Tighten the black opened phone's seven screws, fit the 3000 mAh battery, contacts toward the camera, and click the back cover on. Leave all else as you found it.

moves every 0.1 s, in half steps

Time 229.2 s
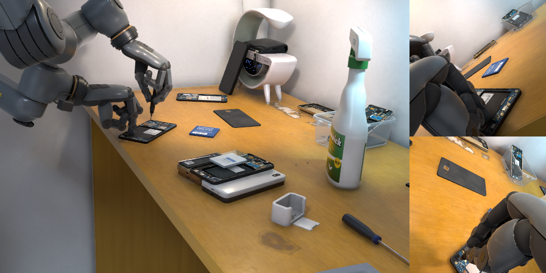C519 R470577544500600500600500495000t517538623i524553624m506556624r486543556e430530456 L461590522542588522422547458000t523456581i523462619m506456575r487460567e341536530

R501486502500478500500
R501494502500454500500
R503498503500426500500
R503498505500404500500e558474421
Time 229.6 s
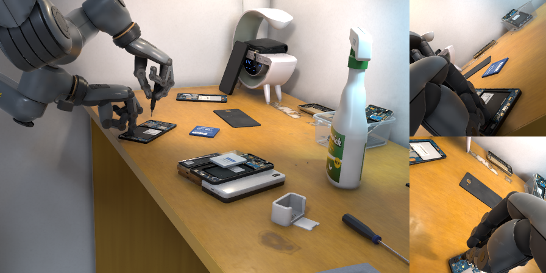C519 R470575545500600500596500527000t517538623i524553624m506556624r486543556e434529449 L461590522542588522422547458000t523456581i523462619m506456575r487460567e341536530

R500498502500392500500
R498498501500390500500
R497498503501390502500e581432452
R500500502501392502500
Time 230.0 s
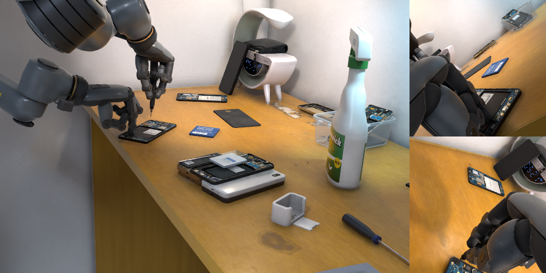C519 R469575545501600499548500588000t517538623i524553624m506556624r486543556e450519435 L461590521542588522422547458000t523456581i523462619m506456575r487460567e341535530

R500500500502398500500
R500500500500406500500
R502500500500410502500
R502500499500412502500
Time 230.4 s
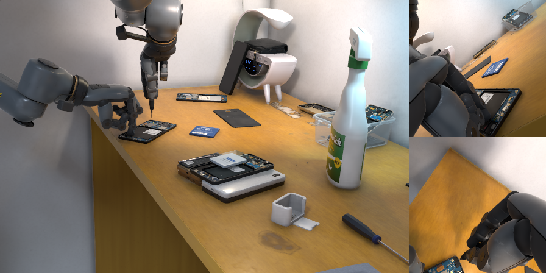C519 R469576545501600500471501596000t517538623i524553624m506556624r486543556e466501438 L461590521542588522422547458000t523456581i523462619m506456575r487460567e341535530

R502500499500412502500
R498500500500406502500
R496498499500398502500
R496500499500392502500
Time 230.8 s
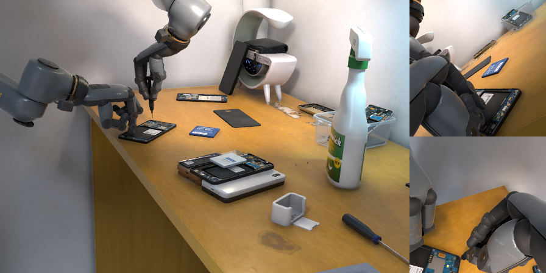C519 R468576544501600500422501562000t517538623i524553624m506556624r486543556e468496452 L461590521542588522422547458000t523456581i523462619m506456575r487460567e341535530

R498500500498390501500
R500502498498390501500
R500502498498398500500
R500500498498434500500
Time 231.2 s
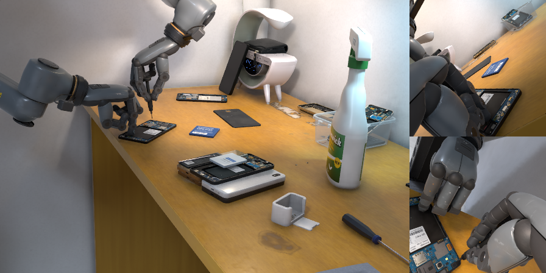C519 R468576543500600501402500482000t517538623i524553624m506556624r486543556e461495475 L461590522542588522422547458000t523456581i523462619m506456575r487460567e341535530

hold
hold
R502500500498500500500 Li500502499
hold
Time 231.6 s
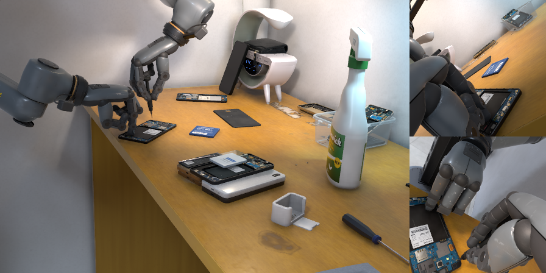C519 R468576543500600500403500478000t517538623i524553624m506556624r486543556e460495478 L461590521542588522422547458000t523456581i523462619m506456575r487460567e341535530

hold
hold
hold
hold
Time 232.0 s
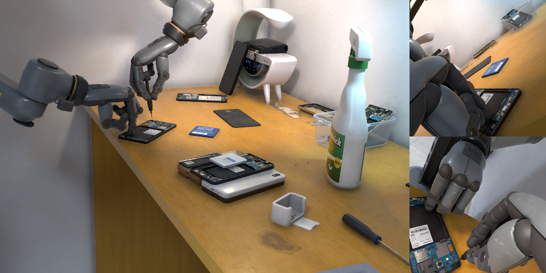C519 R468576543500600500403500478000t517538623i524553624m506556624r486543556e460494479 L461590521542588522422547458000t523456581i523462619m506456575r487460567e341535530

hold
hold
hold
hold
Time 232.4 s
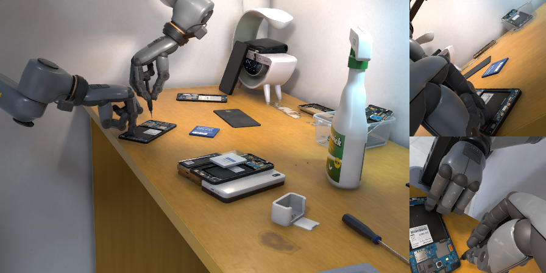C519 R468576543500600500403500478000t517538623i524553624m506556624r486543556e460494479 L461590521542588522422547458000t523456581i523462619m506456575r487460567e341535530

hold
hold
R498504500
R496506501
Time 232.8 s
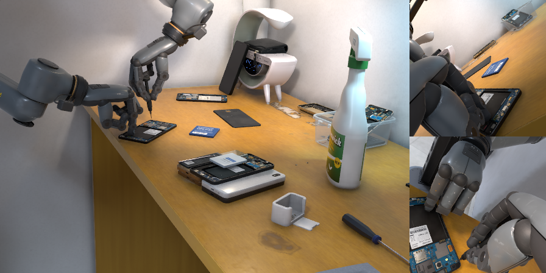C519 R468576543500600500403500478000t517538623i524553624m506556624r486543556e460495479 L461590521542588522422547458000t523456581i523462619m506456575r487460567e341535530

R498508501 Li500502499
R498508501
R498508501
R500508502
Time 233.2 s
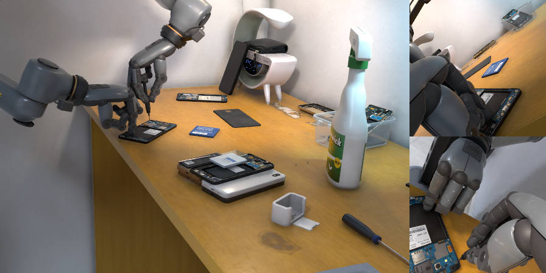C519 R467578543500600500403500478000t517538623i524553624m506556624r486543556e459495479 L461590521542588522422547458000t523456581i523462619m506456575r487460567e341535530

hold
hold
Li500502499
hold
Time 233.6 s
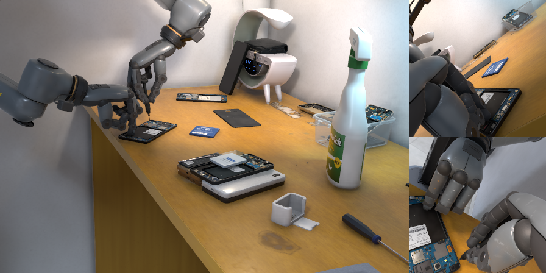C519 R467578543500600500403500478000t517538623i524553624m506556624r486543556e459495479 L461590521542588522422547458000t523456581i523462619m506456575r487460567e341535530

hold
hold
hold
hold
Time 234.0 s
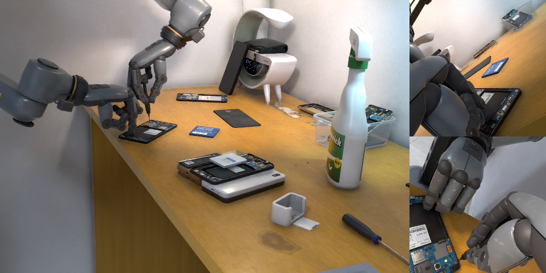C519 R467578543500600500403500478000t517538623i524553624m506556624r486543556e459495479 L461590521542588522422547458000t523456581i523462619m506456575r487460567e341535530

hold
R501504502500528500500
R501506502500560500500e528506443
R502506500501584502500
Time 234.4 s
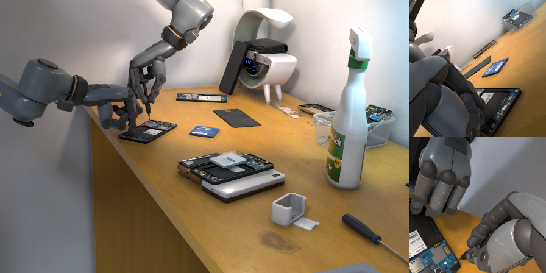C519 R467578544501600500400501498000t517538623i524553624m506556624r486543556e462496474 L461590522542588521422547458000t523456581i523461619m506456575r487460567e341535530

R502506500501600502500
R503506503501606502500 Li500502499
R503506503500608500500e517504395
R505506503500604500500
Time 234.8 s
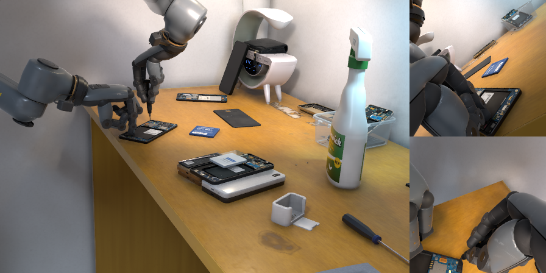C519 R467578544501600499432502574000t517538623i524553624m506556624r486543556e467498452 L461590521542588522422547458000t523456581i523461620m506456575r487460567e341535530

R504508501501596502500e494514421
R502506500503592503500e477538431
R502506500502588500500
R501506502502588500500
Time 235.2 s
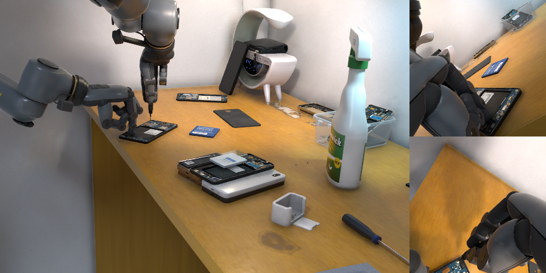C519 R468578545500600499492501600000t517538623i524553624m506556624r486543556e464504437 L461590521542588522422547458000t523456581i523461620m506456575r487460567e341535530

R503506505502596500500e422592473
R506506501502606500500
R506506499500610500500
R506506499500610500500
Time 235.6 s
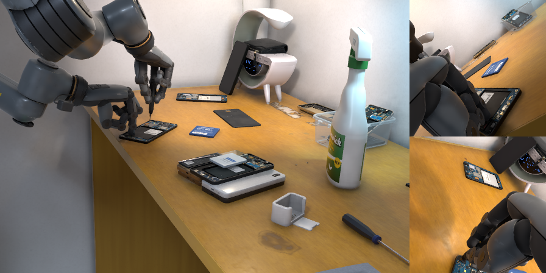C519 R469578545499600500563500578000t517538623i524553624m506556624r486543556e446522436 L461590521542588522422547458000t523456581i523461620m506456575r487460567e341536530

R504506499500608500500e420552559
R505508497498608500500
R503508497498610500500e440522587
R501508496498596500500e460508583
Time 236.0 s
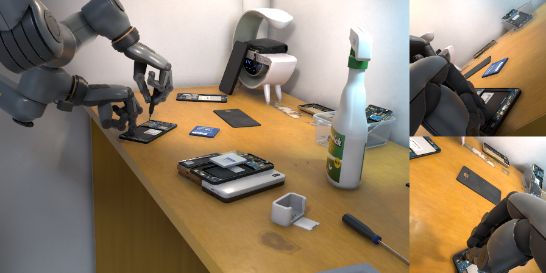C519 R469578544499600501599501510000t517538623i524553624m506556624r486543556e431531450 L461590521542588522422547458000t523456581i523461620m506456575r487460567e341535530

R500506498499556498500e480500549
hold
hold
hold
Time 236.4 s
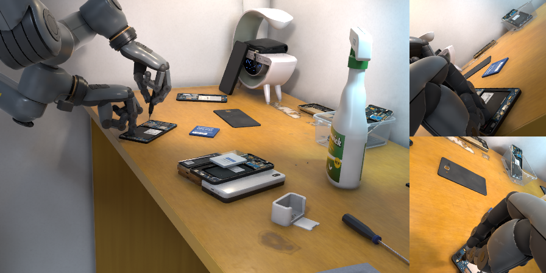C519 R469578544500600501600500495000t517538623i524553624m506556624r486543556e428531456 L461590521542588522422547458000t523456581i523461620m506456575r487460567e341535530

hold
hold
hold
hold
